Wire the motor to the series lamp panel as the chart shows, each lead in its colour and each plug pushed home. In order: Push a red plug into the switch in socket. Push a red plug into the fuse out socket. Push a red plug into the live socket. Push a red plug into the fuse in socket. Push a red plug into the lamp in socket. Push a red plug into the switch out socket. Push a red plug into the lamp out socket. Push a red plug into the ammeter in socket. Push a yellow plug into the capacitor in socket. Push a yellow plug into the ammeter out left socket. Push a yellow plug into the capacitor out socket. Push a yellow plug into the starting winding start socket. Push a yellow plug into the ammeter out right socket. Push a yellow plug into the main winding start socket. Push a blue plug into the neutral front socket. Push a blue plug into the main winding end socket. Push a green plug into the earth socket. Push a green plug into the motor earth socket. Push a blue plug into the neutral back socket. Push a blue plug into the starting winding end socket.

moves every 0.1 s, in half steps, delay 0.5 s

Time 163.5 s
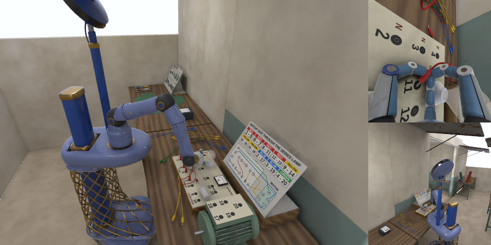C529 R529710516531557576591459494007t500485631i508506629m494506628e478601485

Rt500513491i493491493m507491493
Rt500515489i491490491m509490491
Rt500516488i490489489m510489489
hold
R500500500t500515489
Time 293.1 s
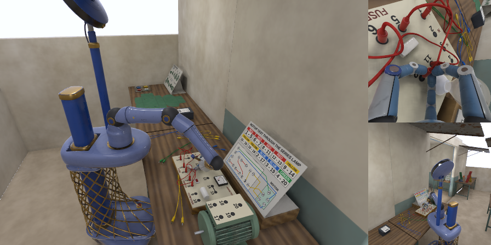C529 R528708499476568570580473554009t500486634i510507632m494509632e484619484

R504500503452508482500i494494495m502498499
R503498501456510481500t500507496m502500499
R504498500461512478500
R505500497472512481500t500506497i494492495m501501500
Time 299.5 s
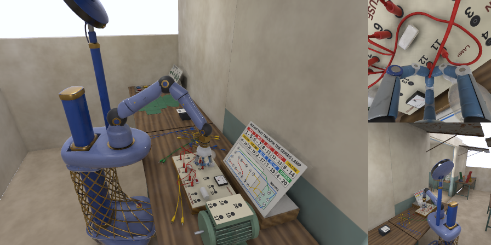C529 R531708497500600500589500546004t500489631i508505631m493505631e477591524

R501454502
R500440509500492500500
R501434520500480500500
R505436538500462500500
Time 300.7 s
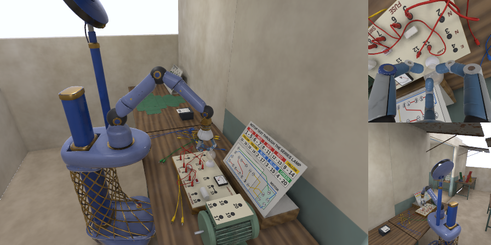C529 R533685511500600500559500581028t500478633i519511633m481511633e466579529

R511562585503422501500
R510564583502422499500e523546526
R508562579502426499500e522550529
R507558569502436499500
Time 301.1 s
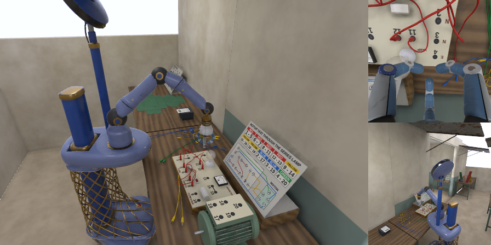C529 R535692529500600500503500600028t500478633i519511633m481511633e469583532

R508550553502450499500
R504534532501470497500
R500520516501484497500
R500510504
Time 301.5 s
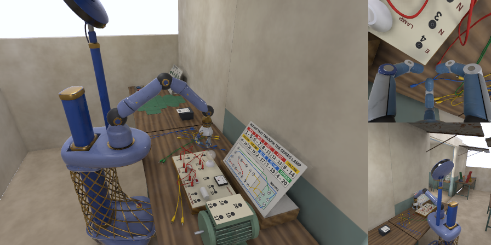C529 R537705547499600499447500585028t500478633i519511633m481511633e475594538

hold
hold
R500500500
hold
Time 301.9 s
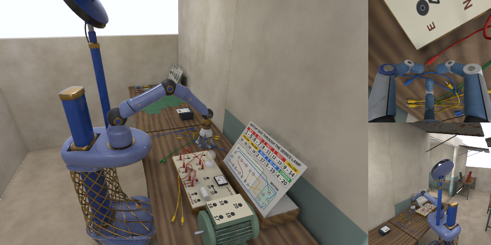C529 R538714557499600499423500564028t500478633i519511633m481511633e478601540

hold
hold
R494508501500498500500
R488520499500494500500
R483534498500492500500
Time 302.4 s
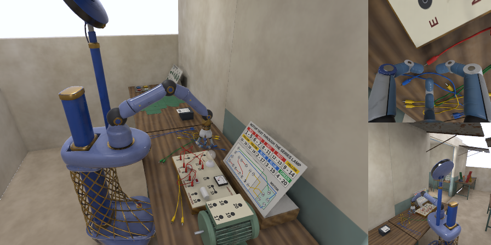C529 R538715558500600500422500563028t500478633i519511633m481511633e478601540

R480542497501492502500
R484540500
R492532498500496500500
R496520497
R500508496
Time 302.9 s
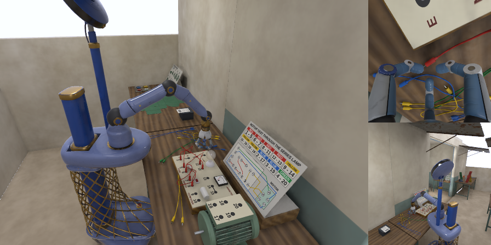C529 R536719557500600500420500560028t500478633i519511633m481511633e479602540

R503502496
R503502496
hold
R501504497
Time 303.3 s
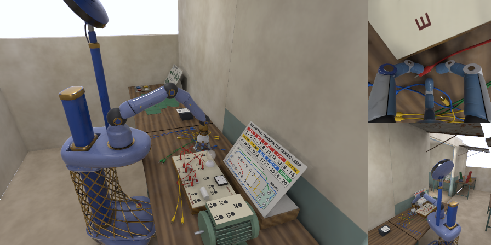C529 R534727557499600500418500557028t500478633i519511633m481511633e480606540

R500506500t500499500
hold
R500506500
hold
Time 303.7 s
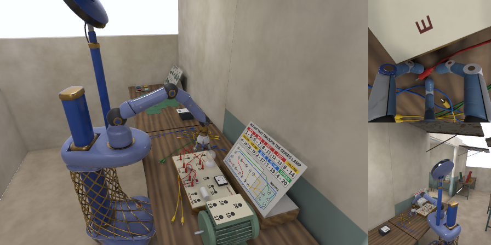C529 R534727557499600500418500557028t500479633i519511633m481511633e480606540

hold
R500504500t500505500i495497500m505498500
R500502500t500511500i490495500m509495500
Rt500503499i495497498m505497498
Rt500509494i487492490m513492490
Rt500516488i479488481m521488481
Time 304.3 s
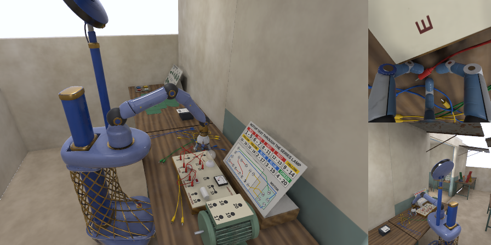C529 R534727557500600500418500557028t500478632i519511632m481511632e480606540

Rt500518488i480488482m520488482
Rt500516490i485489486m516488485
Rt500515492i486489488m514488487
R500498500t500512494i490491492m511490491
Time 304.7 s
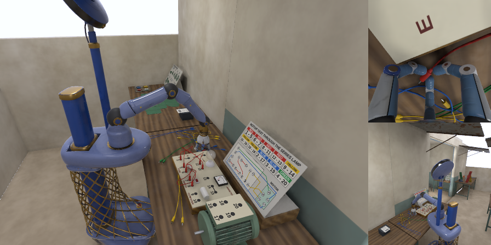C529 R534727557499600500418500557015t500484632i513508632m487508631e480606540

R500494500
R499488498t500511494i490491492m510490491
R499478498i491491492m509491492
R500458500t500510494i492492493m508491492
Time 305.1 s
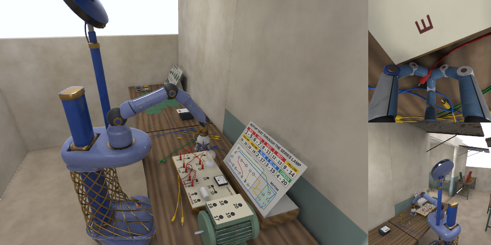C529 R534727557499600500418500557006t500487630i506507628m493508629e480607540

R500440500t500509495i493492494m507492493
R500440500i494493495m506492494e479460500
R500454500
R500474500t500508496i495494496m505493495
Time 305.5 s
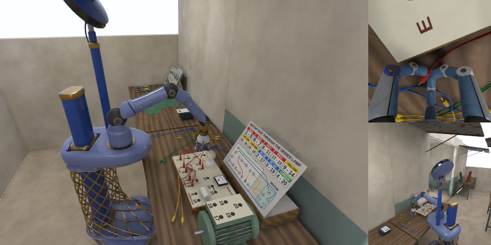C529 R534725556500600500418500557006t500487631i506507630m494508630e480605539

Ri496494496
Rt500507496m504493495
hold
R497498499500502500500i497495496m504494496
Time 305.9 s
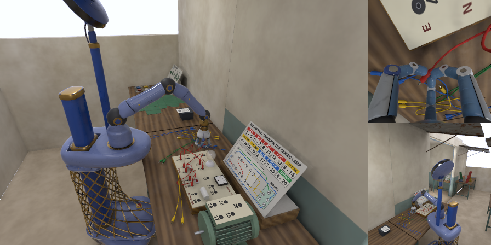C529 R534713556500600500418500557006t500487632i506507630m493508631e476597539

R494490492500508500500
R487478484500514500500
R476460468500526500500m503494496
R464442454500538500500
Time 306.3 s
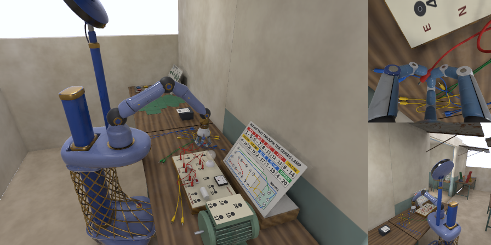C529 R534712556499600500418500557007t500486632i506507630m493508631e476596539

R454426439500548500500i496494496m504494495
R448416432500556500500t500508495i495493495m506493494
R446412429498558501500t500509494i494493494m507492493
R445412427499560503500t500510494i493492494e428432480
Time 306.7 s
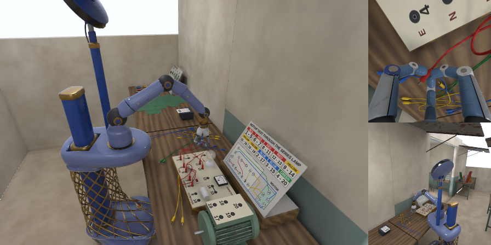C529 R532708553500600500425500566007t500486632i507507630m493508631e473591537

R444412425499560503500
R446416424499560503500
R449428418499558503500
R453442407497560504500
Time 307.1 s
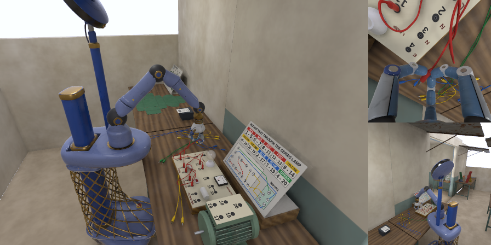C529 R521691539501600500456500590007t500486632i507507630m493508631e460574531

R456458396497560504500
R460470387498560501500
R466482385500560500500
R473490390504560500500
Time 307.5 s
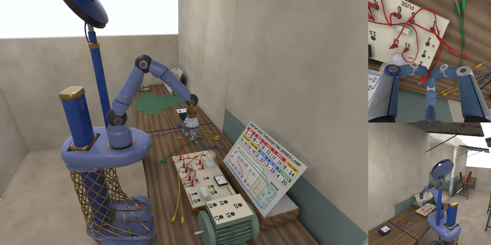C529 R510673523501600501498499600006t500487632i506507630m493508631e445562525

R493502411512558496500
R516516432523558492500
R545532460536556487500
R567544480546556484500e575538458
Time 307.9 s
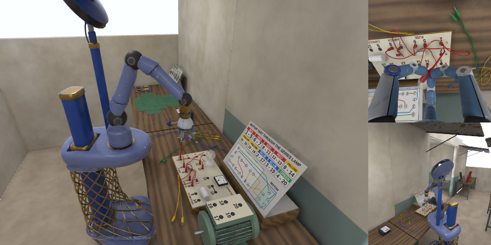C529 R501667500501600501541499591006t500487632i506507630m493508631e437557517

R580552493552554483500e583552447
R584554500558550485500e581562434
R582560501561548488500
R579568503562544492500
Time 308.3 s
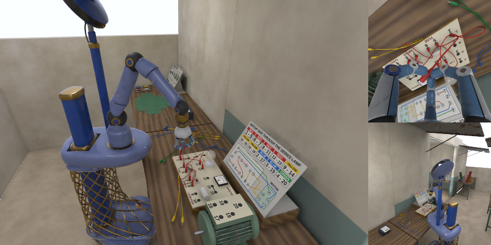C529 R504670486509598516575483564006t500487632i506507630m493508631e444560510

R570578504556536495500t500509494i494493494m507493494
R563588503551530498500
R547584502539522497500
R530572505527514499500
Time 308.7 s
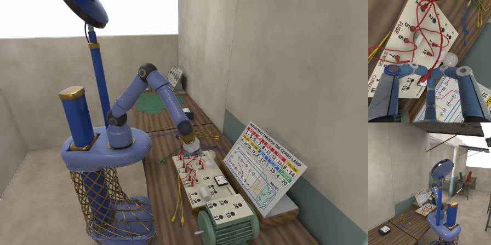C529 R522681486528584547589459519006t500487632i506507630m493508631e462573497

R516548505515508499500
R509526504508504498500
R503512501t500508495i496494495m505494495
Rt500507497i496494497m504494496
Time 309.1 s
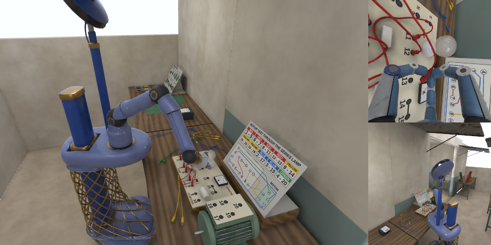C529 R536698486541563566589458484006t500487632i506507630m493508631e474595482

R501500502499502498500
hold
R500500500t500508496
hold
